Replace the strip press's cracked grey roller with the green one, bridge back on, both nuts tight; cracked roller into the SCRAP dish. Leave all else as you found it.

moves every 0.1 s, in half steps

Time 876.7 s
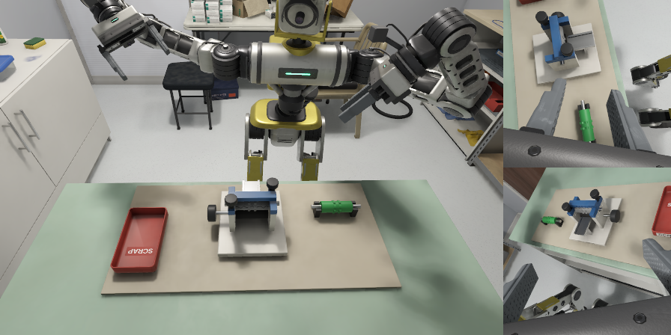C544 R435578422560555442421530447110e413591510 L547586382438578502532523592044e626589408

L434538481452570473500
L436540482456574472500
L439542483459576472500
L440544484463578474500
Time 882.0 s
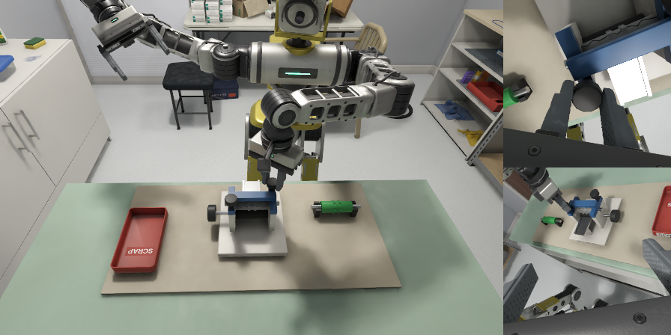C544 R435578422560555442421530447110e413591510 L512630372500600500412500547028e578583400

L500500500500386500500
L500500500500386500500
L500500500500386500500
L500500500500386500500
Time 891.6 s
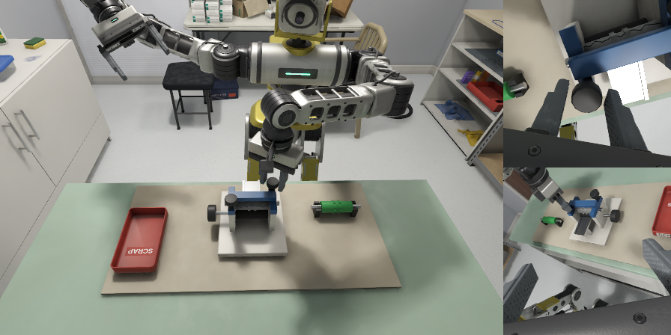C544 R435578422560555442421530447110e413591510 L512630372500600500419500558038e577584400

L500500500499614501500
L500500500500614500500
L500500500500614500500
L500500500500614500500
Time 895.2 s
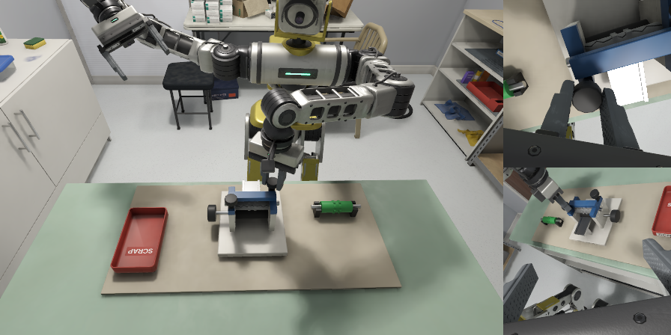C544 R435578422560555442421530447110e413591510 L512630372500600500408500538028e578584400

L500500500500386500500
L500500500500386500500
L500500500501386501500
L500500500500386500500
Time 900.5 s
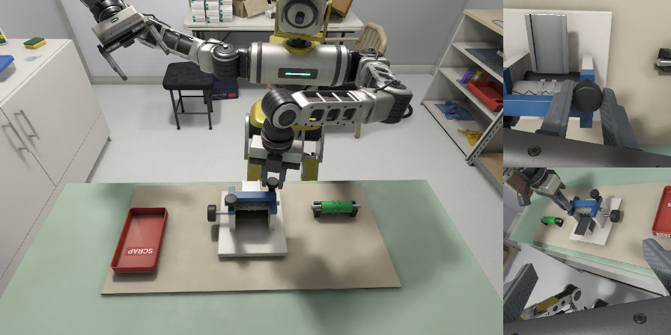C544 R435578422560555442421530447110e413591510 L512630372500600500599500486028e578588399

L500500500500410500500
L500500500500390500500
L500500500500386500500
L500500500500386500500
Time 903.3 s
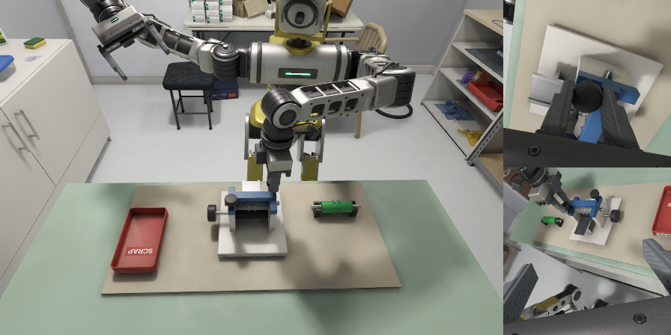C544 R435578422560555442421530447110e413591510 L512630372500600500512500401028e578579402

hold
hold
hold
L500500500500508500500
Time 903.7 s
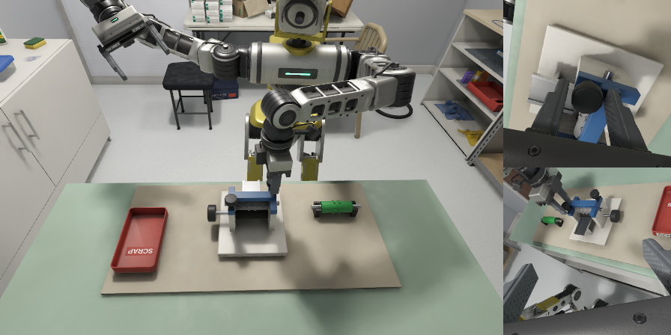C544 R435578422560555442421530447110e413591510 L512630372500600500512500401038e578579401

L500500500500544500500
L500500500500584500500
L500500500500602500500
L500500500500606500500
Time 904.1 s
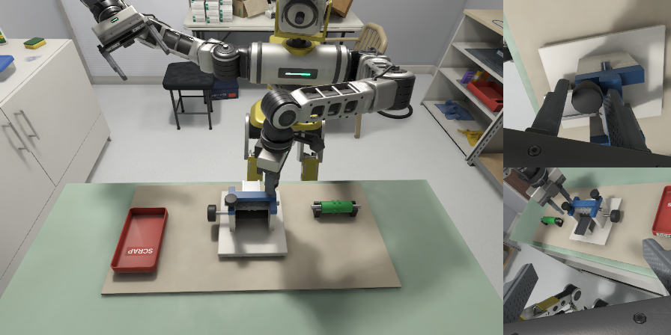C544 R435578422560555442421530447110e413591510 L512630372500600500454500411038e578581401

L500500500500606500500
L499500499499606501500
L500500500499606501500
L500500500500608500500
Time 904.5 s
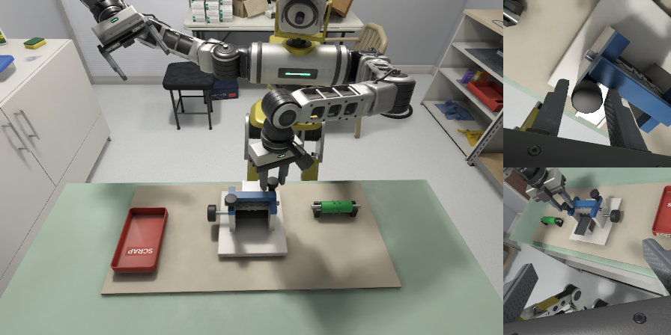C544 R435578422560555442421530447110e413591510 L512630372500600500405500469038e578583400

L500500500500608500500
L500500500500606500500
L500500500500606500500
L500500500500606500500
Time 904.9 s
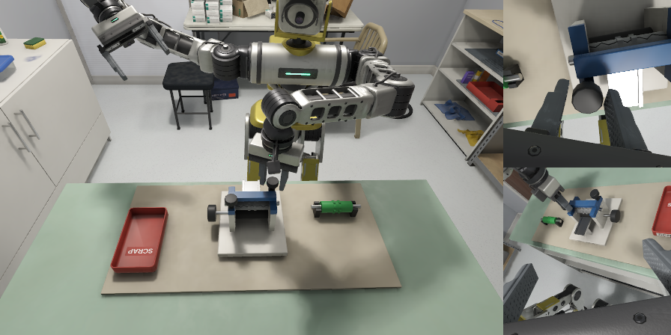C544 R435578422560555442421530447110e413591510 L512630372500600500411500545038e578584400

L500500500500606500500
L500500500500606500500
L500500500500606500500
L500500500499608501500
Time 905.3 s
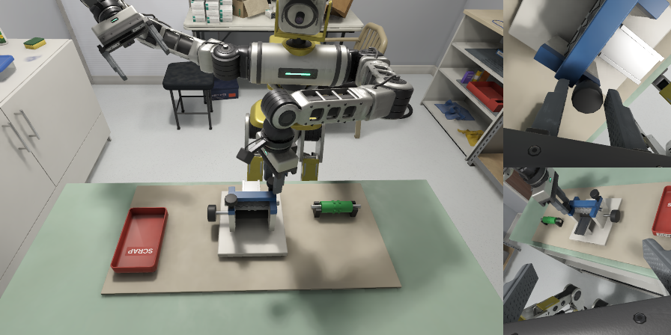C544 R435578422560555442421530447110e413591510 L512630372500600500468500595038e578586400

L500500500499608501500
L500500500500606500500
L500500500500606500500
L500500500500606500500
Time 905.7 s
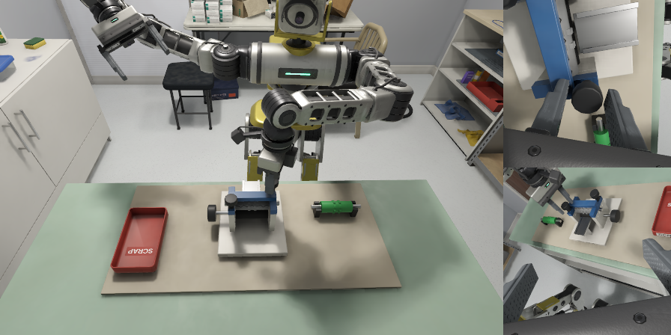C544 R435578422560555442421530447110e413591510 L512630372500600500545500589038e578587400

L500500500500606500500
L500500500500606500500
L500500500500606500500
L500500500499600499500
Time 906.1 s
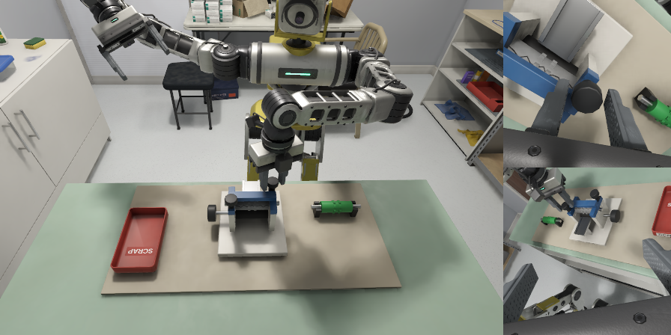C544 R435578422560555442421530447110e413591510 L512630372500600500594500533038e578588399

L500500500500564500500
L499500501500524500500
hold
hold
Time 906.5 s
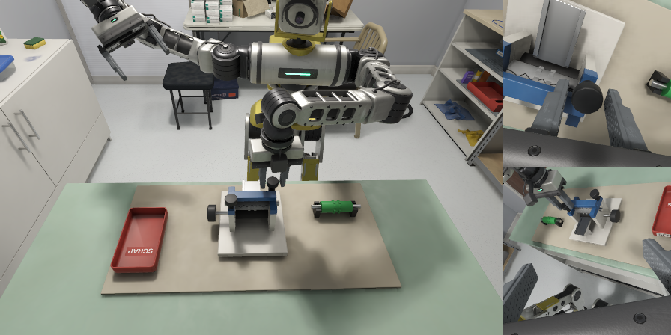C544 R435578422560555442421530447110e413591510 L512630372500600500599500514038e577588399

L500500500500500500462
hold
hold
hold
L500500500500476500500
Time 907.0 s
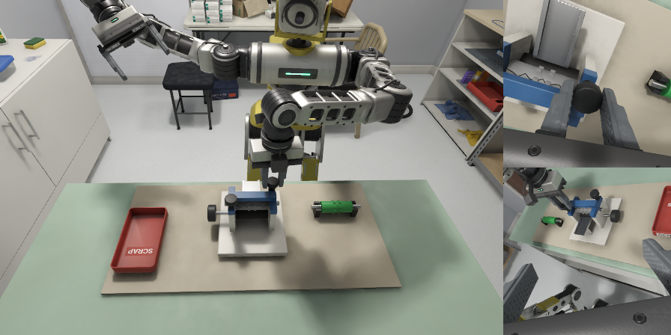C544 R435578422560555442421530447110e413591510 L512630372500600500599500514028e578588399

L500500500500434500500
L500500500500406500500
L500500500500396500500
L500500500500394500500
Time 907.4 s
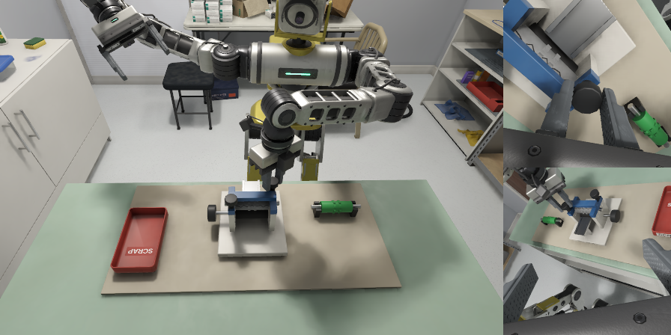C544 R435578422560555442421530447110e413591510 L512630372500600500574500567028e578587400

L500500500500394500500
L500500500500394500500
L500502500500394500500
L500502500500394500500
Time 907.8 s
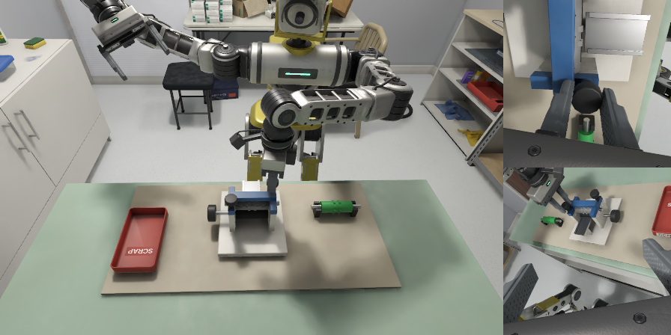C544 R435578422560555442421530447110e413591510 L512630372500600500506500600028e578586400

L500502500500394500500
L500502500500394500500
L500502500500394500500
L500502500500394500500
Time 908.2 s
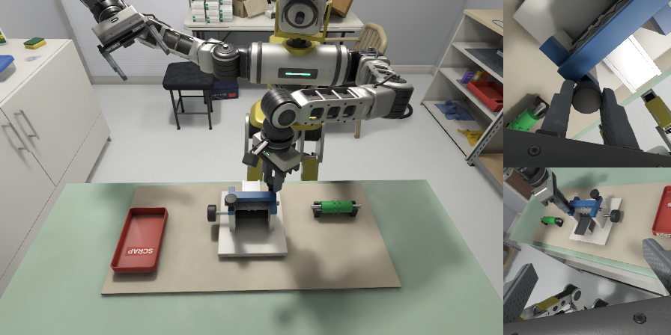C544 R435578422560555442421530447110e413591510 L512630372500600500434500575028e578585400

L500502500500394500500
L500502500500394500500
L500502500500394500500
L500502500500394500500
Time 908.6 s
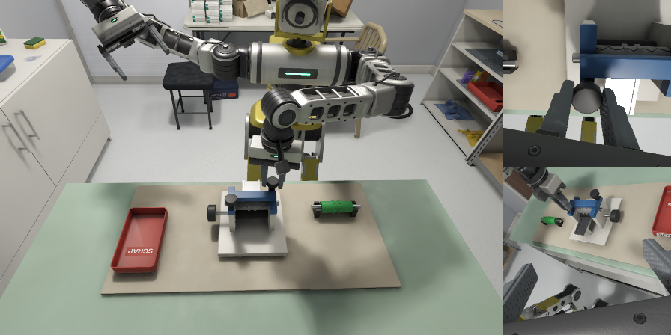C544 R435578422560555442421530447110e413591510 L512630372500600500400500508028e578584400

L500502500500394500500e504486504
L500502500500394500500
L500502500500394500500
L499502501500394500500
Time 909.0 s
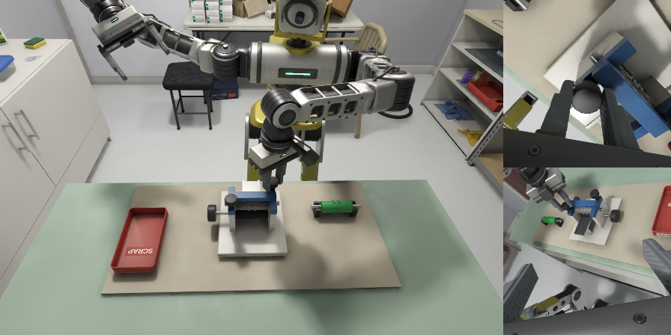C544 R435578422560555442421530447110e413591510 L512630372500600500424500436028e578581401

L499502501500396500500
L499500501500410500500
L500500500500436500500
L500498500500454500500
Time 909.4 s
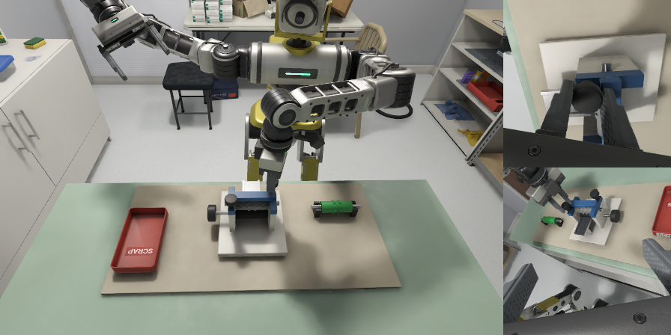C544 R435578422560555442421530447110e413591510 L512630372500600500477500403028e578579401

L500496500500462500500
L499494499500462500500
L500494500500462500500
L500496500500472500500
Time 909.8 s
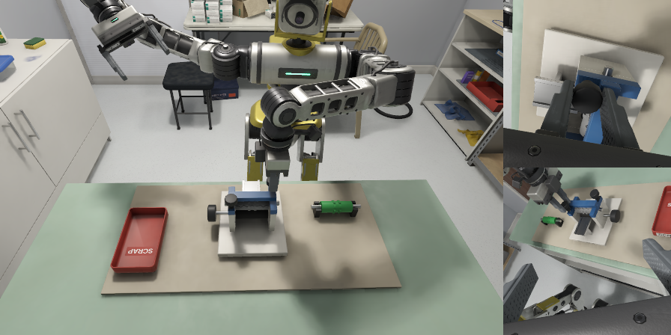C544 R435578422560555442421530447110e413591510 L512629372500600500502500400028e577578402

L500498500499486501500
hold
L500500500500500500500
hold
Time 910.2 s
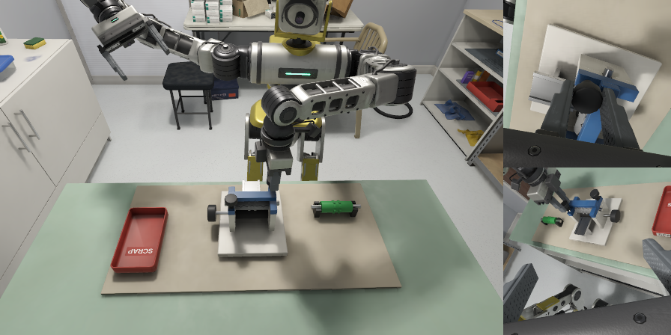C544 R435578422560555442421530447110e413591510 L512629372500600500512500401028e578578402

hold
L500494500
L501488501
L507480507500504500500
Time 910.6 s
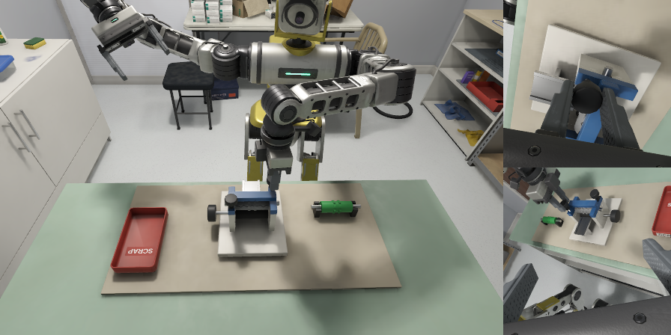C544 R435578422560555442421530447110e413591510 L512627372500600500512500401028e577577402

L518478516500508500500
L535482530500514500500
L549492542500520500500
L557516548500524500500
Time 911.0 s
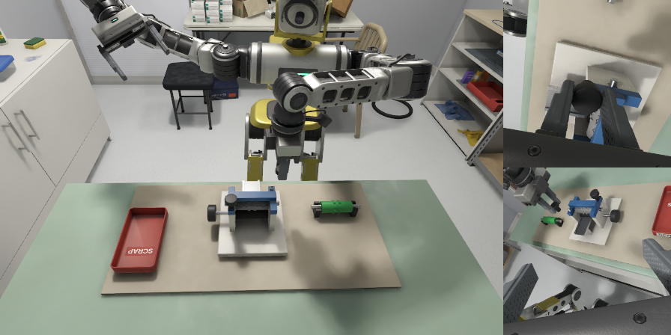C544 R435578422560555442421530447110e413591510 L519624378500600499502499400028e587574402

L558542550501526499500
L551568545501524499500
L542586538503518500500
L531590529503512500500
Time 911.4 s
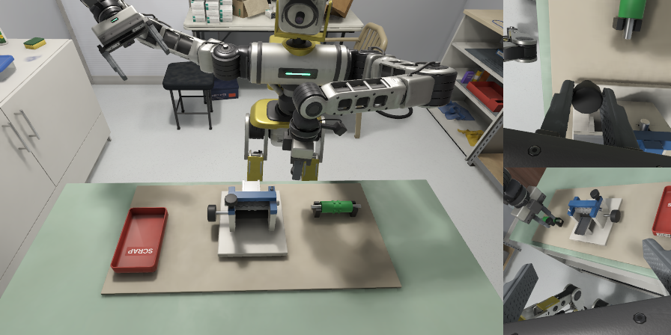C544 R435578422560555442421530447110e413591510 L530637387500600500485500401028e601580401

L522588518500510500500
L512574511
L505560506
L501544501
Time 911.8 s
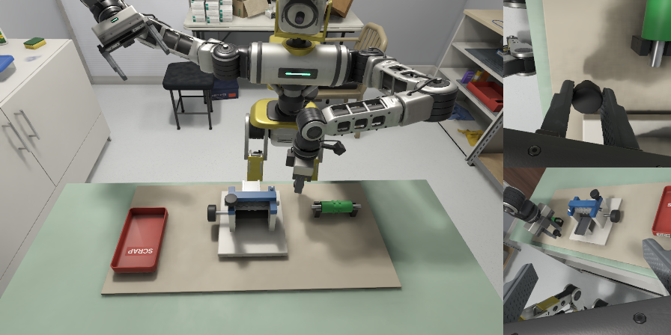C544 R435578422560555442421530447110e413591510 L533653390500600500481500402028e604587400

L500530500
L500516500
L500506500
L500502500
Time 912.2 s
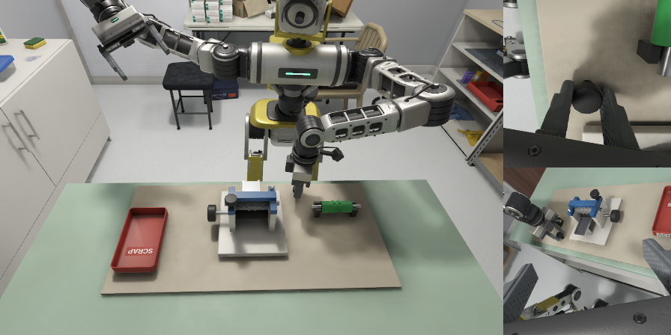C544 R435578422560555442421530447110e413591510 L533657390500600500481500402028e604589399

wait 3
R502506493503500500500
R505514485507500499500e490508480
R510524475514500498500e483508464
R513532464518500500500e479512449
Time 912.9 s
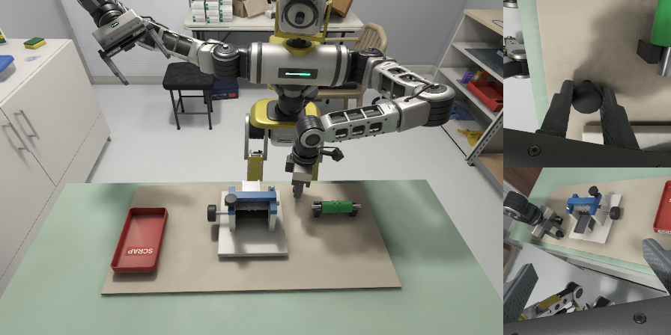C544 R436581419561558445421534448110e411592506 L533657390500600500481500402028e604589399

R519538456523500501500e476512435
R525544448525502501500e477514424
R533546441527504503500e479516411
R540548440528506507500e484518404
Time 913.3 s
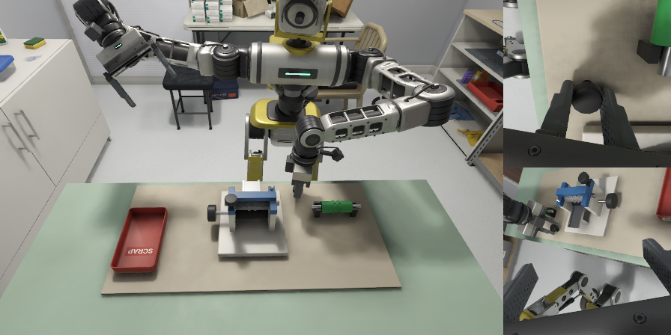C544 R440589409560566455421541455110e406595490 L533657390500600500481500402028e604589399

R547546439526506508500
R551544438525508510500
R556540439523510511500
R558534445519510512500e516508402
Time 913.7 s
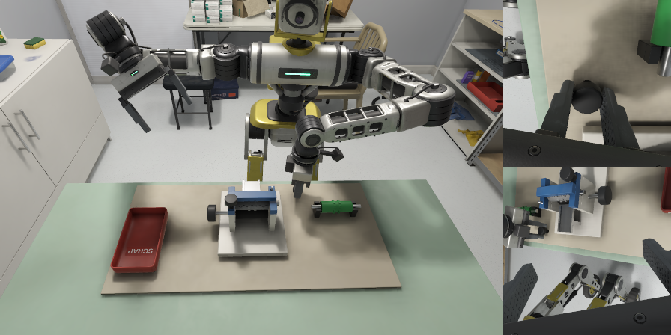C544 R451598396554577466416544467110e405599468 L533657390500600500481500402028e604589399

R558526451514510512500
R555522456509510510500
R549518464508508509500
R540512472505508509500
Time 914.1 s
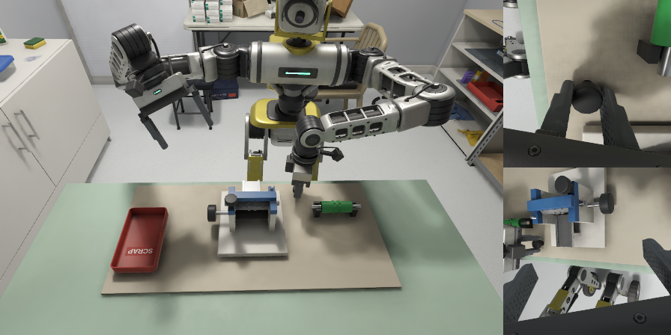C544 R464604385544585471410539479110e409600451 L533657390500600500481500402028e604589399

R529508482503506506500
R518504490
hold
hold
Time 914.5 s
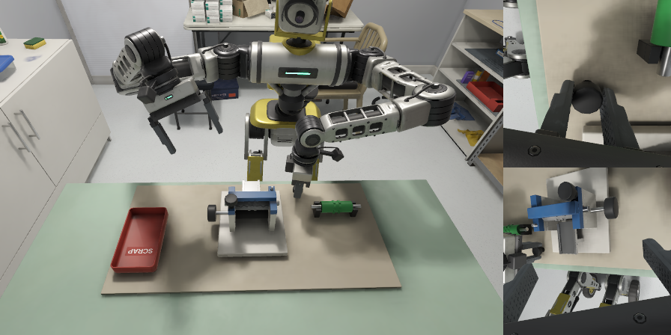C544 R468605382541587471409537482110e411600446 L533657390500600500481500402028e604589399

R500500500
hold
R500500500500502500460
R502502496506508500460
R508504490510516499460
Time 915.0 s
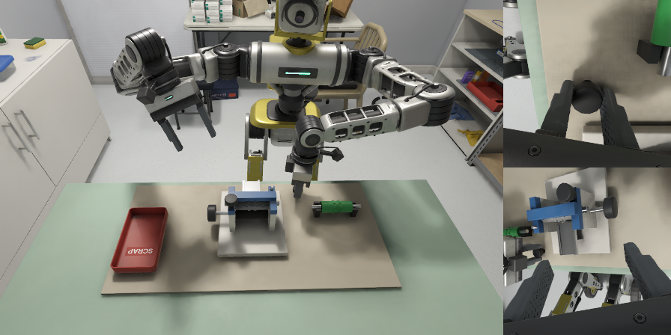C544 R468605382540587472408537486070e412600445 L533657390500600500481500402028e604589399

R516506482519530497470
R521510476526546496500
R526514469533562497500
R530516465538574498500
